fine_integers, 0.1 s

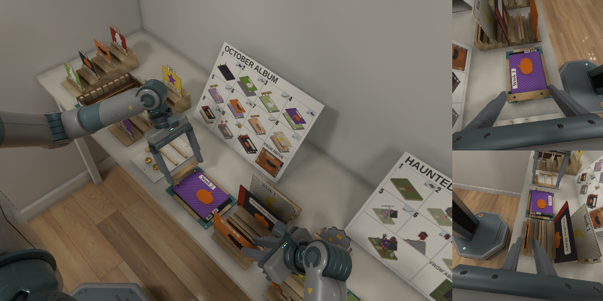R 490 -259 106, 0 62 -79, 100 0 0, 30. L 545 68 64, 0 -47 -88, -100 1 0, 109. Base. Camera 170 -423 922, 47 41 -78, 70 -71 5
49004,-25866,10629,-18402,-18330,-6358,3042,54466,6770,6399,19448,-19552,4819,10938,0,0,0

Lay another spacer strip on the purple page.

49001,-25848,10650,-18403,-18333,-6362,3042,54227,5597,5568,19416,-19522,4878,10534,6,-6,-2
